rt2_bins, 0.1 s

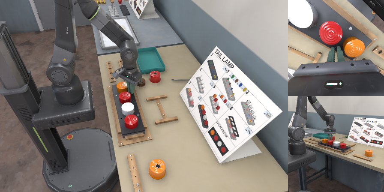R 372 -113 54, 0 0 -100, -60 80 0, 8. Base. Camera 236 -892 760, 18 70 -69, 97 -25 0

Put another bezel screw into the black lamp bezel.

0 128 128 127 128 128 128 255 128 128 128
